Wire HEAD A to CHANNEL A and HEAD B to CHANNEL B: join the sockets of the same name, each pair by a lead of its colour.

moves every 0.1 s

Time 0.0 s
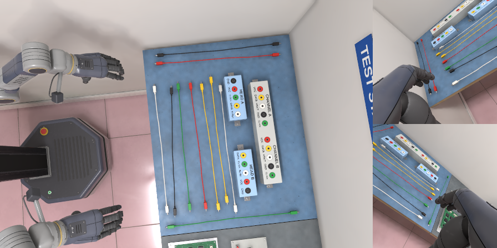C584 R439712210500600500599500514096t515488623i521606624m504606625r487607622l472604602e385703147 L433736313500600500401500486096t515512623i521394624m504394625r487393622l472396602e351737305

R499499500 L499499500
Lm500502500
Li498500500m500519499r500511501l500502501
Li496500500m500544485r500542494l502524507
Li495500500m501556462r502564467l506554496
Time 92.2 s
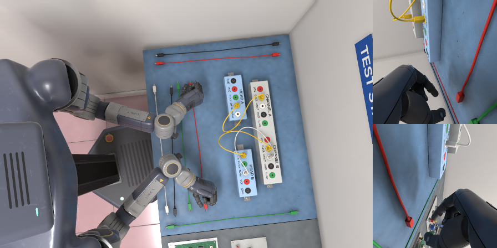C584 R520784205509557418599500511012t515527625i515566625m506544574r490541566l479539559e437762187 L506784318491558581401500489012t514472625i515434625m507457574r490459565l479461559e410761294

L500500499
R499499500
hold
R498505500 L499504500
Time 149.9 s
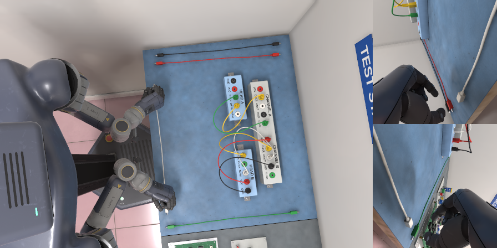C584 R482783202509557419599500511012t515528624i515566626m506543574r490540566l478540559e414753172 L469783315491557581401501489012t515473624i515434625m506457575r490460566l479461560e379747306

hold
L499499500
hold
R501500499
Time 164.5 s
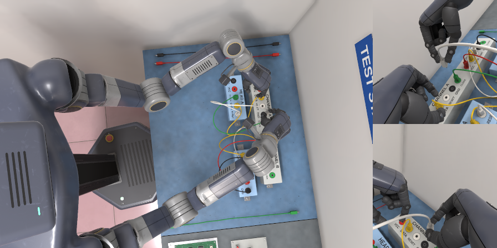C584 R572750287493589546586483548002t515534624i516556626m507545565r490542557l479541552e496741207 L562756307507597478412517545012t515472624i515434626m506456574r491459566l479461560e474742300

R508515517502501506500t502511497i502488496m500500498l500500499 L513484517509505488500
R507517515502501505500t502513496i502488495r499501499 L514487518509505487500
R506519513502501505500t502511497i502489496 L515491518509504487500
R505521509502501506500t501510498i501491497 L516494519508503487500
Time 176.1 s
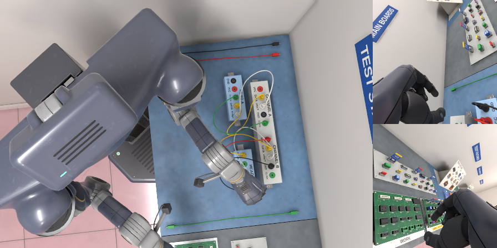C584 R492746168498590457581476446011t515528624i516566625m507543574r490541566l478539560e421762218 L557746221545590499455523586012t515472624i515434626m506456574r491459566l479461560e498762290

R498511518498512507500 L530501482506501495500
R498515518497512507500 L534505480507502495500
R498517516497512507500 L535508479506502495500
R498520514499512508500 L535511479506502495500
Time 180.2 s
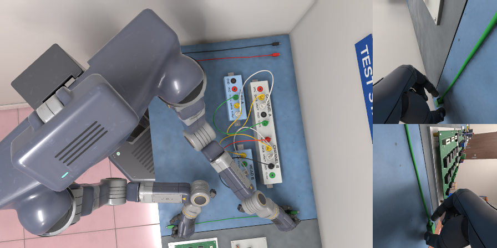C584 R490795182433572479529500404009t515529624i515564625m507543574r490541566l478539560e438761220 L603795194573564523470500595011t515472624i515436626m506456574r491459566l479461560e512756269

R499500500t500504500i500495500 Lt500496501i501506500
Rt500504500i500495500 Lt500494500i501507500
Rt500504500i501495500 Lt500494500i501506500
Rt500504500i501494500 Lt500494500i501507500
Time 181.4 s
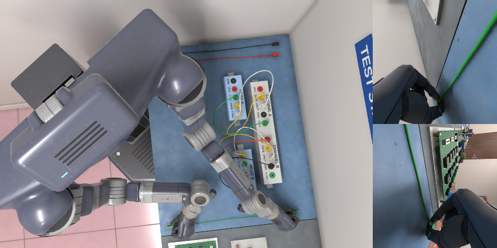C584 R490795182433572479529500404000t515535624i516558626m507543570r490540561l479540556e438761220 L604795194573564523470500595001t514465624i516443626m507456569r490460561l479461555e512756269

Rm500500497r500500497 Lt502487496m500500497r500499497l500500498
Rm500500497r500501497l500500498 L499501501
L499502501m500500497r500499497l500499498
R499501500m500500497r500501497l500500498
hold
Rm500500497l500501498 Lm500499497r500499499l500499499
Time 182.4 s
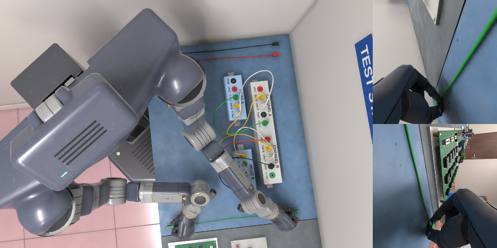C584 R489795182433572479529500404001t515536624i516558626m507545563r490542556l478541551e438760220 L603795194573564523470500595002t514465624i516443626m507455563r490458556l478459551e512756269

R500495501501498498500t502513495i503485494 L499495500500499502500t503485495
R500487501501496497500 L499488501499498504500i503516494
R500477502500494496500t502510497i502490496r500501500 L498477501498495506500t502485495
R500470503501491494500t501507498i500494498l500500501 L497468501497493509500
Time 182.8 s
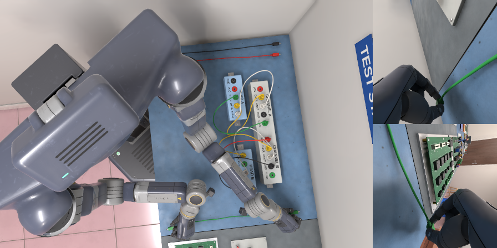C584 R490788182439575475536499407001t515535624i517557625m507545563r490543556l478542551e435761220 L603789194567570525465500594001t515465624i517443626m507455563r489457556l478458551e513755268

R501466505502488492500m500500501r500500501 L496461502496492511500
R501464505502487491500 L496457505495491513500
R501463507502486491500r500499501l501499501 L496455507495491514500
R501464508503486491500 L495455509495490513500
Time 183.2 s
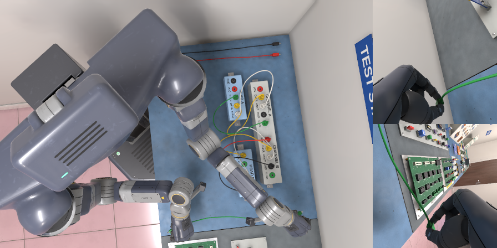C584 R492772184456584467555496416001t515535624i516558626m507545564r490542557l478541552e429762220 L601770197548584527453498588001t515465624i517443626m507455563r489457556l478458551e516752261

R502464509503486491500m500500501 L494457512494490513500
R503465510504486492500 L492458514493490513500
R504465512505486492500t502507498r500500501 L492459517493490513500
R505466513505486492500 L491461520493490512500
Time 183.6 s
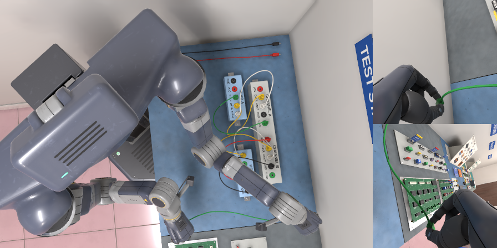C584 R494757189475591466571493430001t515535624i516558626m507545565r490542558l478541552e429762220 L596752203527594523441497580001t515465624i517443626m507455563r489457556l478458551e520746255

R506467514505486492500 L489464523492490512500
R507468515506486492500 L486467526492489512500
R510470516506486493500t501507498 L484471530491489512500
R512472517506486493500 L482476532491490511500e501494493
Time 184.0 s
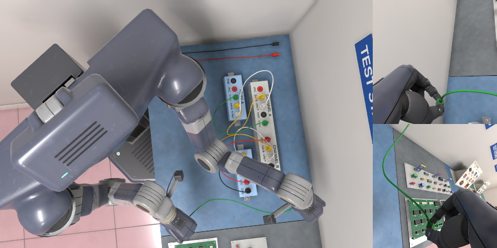C584 R499743196493595471584489446001t516535624i516558626m507545565r490542558l478541552e437761219 L589739215507599512429497570001t515465624i517443626m507455563r489457556l478458551e522743251

R516475518507485493500 L479483534491490511500
R520479517508485494500 L477489535490490511500
R525485515508486494500 L475498536490489510500
R529491513508485495500 L473507534490489510500
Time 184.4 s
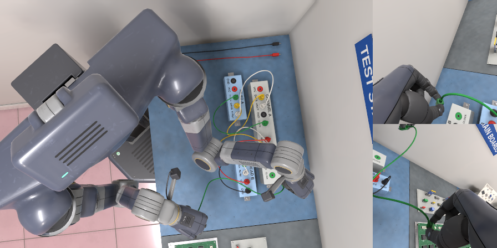C584 R510735203508598482593487466001t516535624i516558626m507545565r490542558l478541552e448757219 L578736229491599495420495559001t515465624i517443626m507455563r489457556l478458551e520744252

R531497509508485495500t501508498 L473517531489490510500
R533502504509485495500t501509497i501491497r499500499 L474524527489490509500t503485496
R533507500509485495500t501511497i502490497m500500499r499501499 L476530523489489509500
R531511497509486495500t501512496i502488496r500501498l500501499 L478533518489490508500
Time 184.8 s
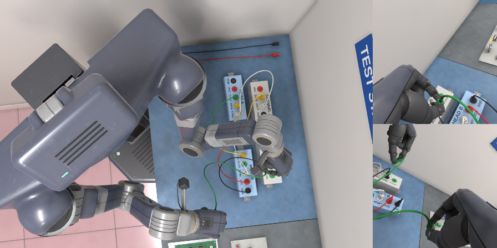C584 R525737205516599498598484486001t515535624i516558626m507545564r490542557l478541552e452756217 L567747239480595475412493547001t516465625i517444626m507455563r489457556l478458551e508754263

R528513495508487496500t501513496i502487495m500500498 L482532513490491507500
R524513493507488497500t502514496i502485495 L486531510490492506500e466516557
R522512493507489498500 L489530508491492505500e471511573
R520512493507490498500i502486495 L493527506491492504500e481503588
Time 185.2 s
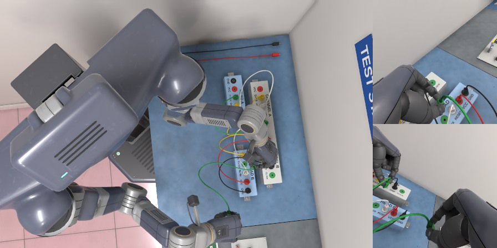C584 R537742203518597513598481503001t515535624i516557626m507545563r490543556l478542551e454755214 L561760242476588459407492536001t516465625i517444626m507455563r489457556l478458551e493762290

R518512492506490498500t502515495 L494527505491493503500e486493585
R519514491506490499500 L493528505491493503500e485485571
R522518489508488499500 L493531504490492504500e483482555
R522520487509486499500t502513496i502488496 L495530502491493504500e484483539
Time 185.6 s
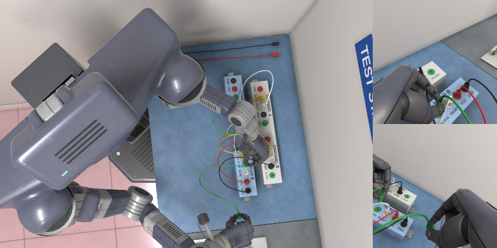C584 R546749200516595527596479518001t515535624i516557626m507545563r490543556l478542551e459752211 L559773244477580444404491527001t516465625i517444626m507455563r489457556l478458551e487756322

R517518489507487499500t503514495i503487495 L497524501493494503500t501484495i502517494e488488522
R510514493505491499500t503515495 L498516501496496501500
R503507498503496499500i502486495
R499501500t502514495i501487495
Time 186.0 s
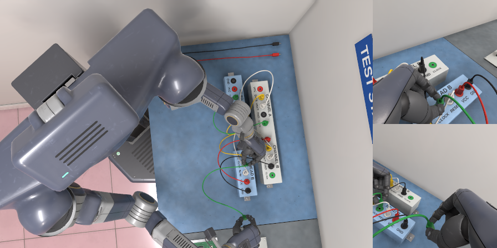C584 R551754197513593535593476527000t515535624i517557626m507545563r490543556l478542551e463748207 L559779244478576439403490523001t515465625i516443626m507455563r489457556l478458551e483753328

Rt502509497i500491497
Rt502506498i501494498 L499500500t501483494i503518493
Rm500500501r500500501
Ri501494498m500500502l501499501
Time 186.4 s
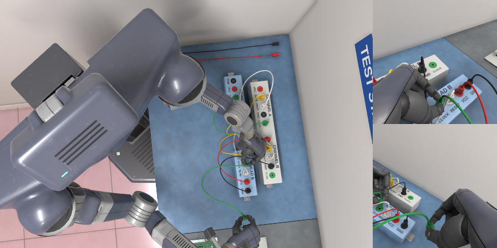C584 R550754197514593535593476527001t516535624i516557626m507545563r490543557l478542551e463748207 L559779244478576439403490523001t515465625i517443626m507455563r489457556l478458551e483753328

L499500499
hold
L499499499
hold
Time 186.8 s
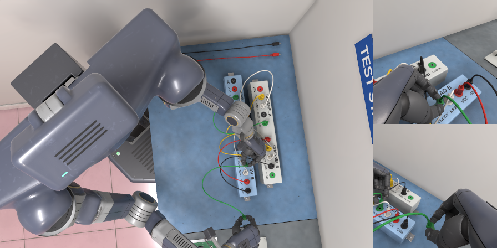C584 R550754197514593535593476527001t516535624i516558626m507545565r490543557l479541552e463748207 L559779243478576439403490523001t514465625i517443626m507455563r489457556l478458551e483753328

hold
hold
hold
L499501502
L498502502
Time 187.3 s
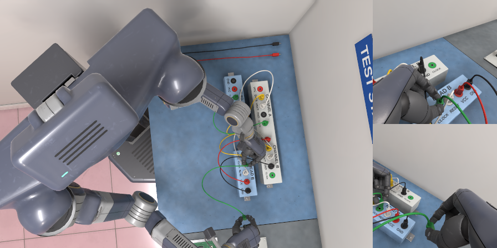C584 R550754197514593535593476527001t516535624i516558626m507545565r490543557l479541552e463748207 L559779243478576439403490523000t514465625i517443626m507455563r489457556l478458551e483753328

L498504502499500500500
L499505501
L499505500
L498505500
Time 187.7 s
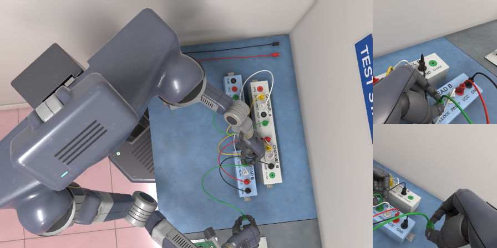C584 R550754197514593535593476527001t516535624i516558626m507545565r490543557l479541552e463748207 L559781244478576439403491523000t515465625i517443626m507455563r489457556l478458551e483752329

hold
hold
hold
L498506501t502475490i504527488m500500501r500500501l501500501
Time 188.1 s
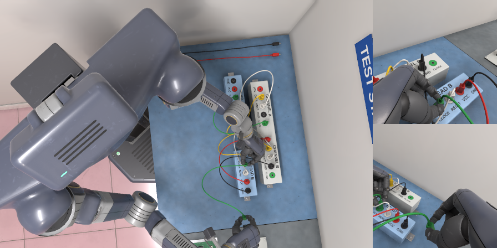C584 R550754197514593535593476527001t516535624i516558626m507545565r490543557l479541552e463748207 L559781244478576438403491523001t515465625i517443626m507455563r489457556l478458551e483752329

L498509501t505463482i507537479
L498512501t504462480i507538477
L497514501
L496515501t504462480m500500499r500500499
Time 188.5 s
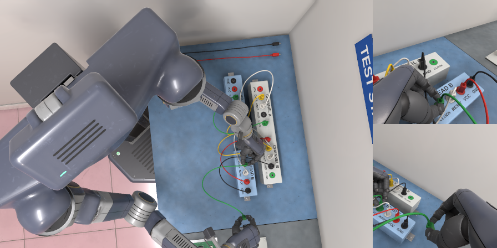C584 R550754197514593535593476527001t516535624i516558626m507545565r490543557l479541552e463748207 L559782244479575438403492523000t516464624i517444626m507455563r490457557l478458551e482752330

L496515500
hold
L497511501
hold
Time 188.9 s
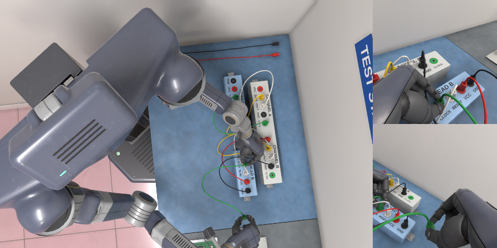C584 R550754197514593535593476527001t516535624i516558626m507545565r490543557l479541552e463748207 L559783244479575437403492523000t516464625i517444626m507455563r490457556l478458551e482752330

hold
R505494505502502502500 L497509501t503466483i506534481m500500501r500500501
R511488510505505503500 L497507502t501481492i503518491m500502503r500501502l501502502
R516487515506506503500 L498503503t499501499i499498498m500502509r500502507l501503504
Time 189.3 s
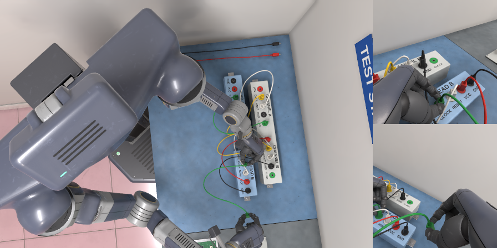C584 R554751200513591539595478522001t516535624i516558626m507545565r490543557l479541552e465747207 L559784244479576438403491523000t517464624i519443626m507456564r490458558l479459552e482752330

R518489519506505503500 L499498504501500500500t498508500i498491499m500503509r500502508l500502504
R519491521506505503500 L500489506500498498500t497509500i496490499m500501507l500501503
R519493521506506503500e511493511 L501480508499497497500t497509500i497491500m500500502r500500504l500500502
R519495522507506502500 L504472511499497497500t498506500i497494500m500499502
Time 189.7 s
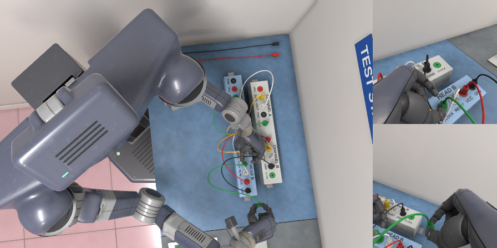C584 R563748210512588546598481512001t516535624i516558626m507545565r490543557l479541552e470744210 L560778247483576437402494520013t515473624i515433625m507458572r490460565l478461557e480751331

R519498522507506502500 L508467514499497497500t499502500i498499500l500500502
R519502520506506502500 L512465516499497497500t500499500i500501500e503504494
R520505520506506501500 L515466517499497497500t501498500i500502500l500500502e507507490
R519508519507506501500 L519469519499497497500t501498500l501500502e511510484
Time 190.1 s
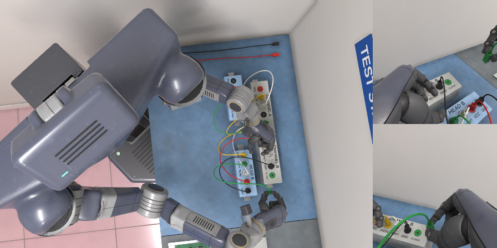C584 R572749219513583554599483501001t516535624i516558626m507545565r490543557l479541552e473742215 L566763255489576436401499515014t515473624i515433625m507457574r490460566l478461559e481752328

R517512519507506501500t501508498i501493498 L523473521499496497500
R515516517507506501500t501507498i501494498 L526478522499496497500i500501500
R514520515507507501500 L528483523500497497500e523513474
R511524512506507500500 L531490523500497497500e525505492
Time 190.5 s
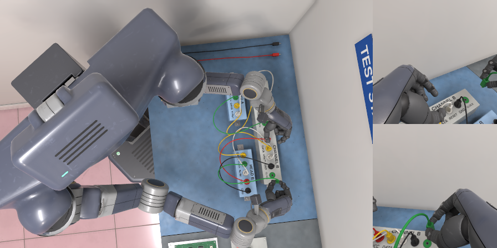C584 R580757227517577561598486490001t516535624i516558626m507545565r490543557l479541552e474742218 L579754264496576435401503510013t515473624i515434625m507457574r490460566l479461560e489758318

R508527509506506500500t501508498i501493498 L533496523499496497500e523497512
R504528507507506500500t500507498 L533502523499496496500e517494519
R502527505507506500500 L529507521499496496500e512495514
R500524502505505500500t501507498 L520511515500496496500e503500501
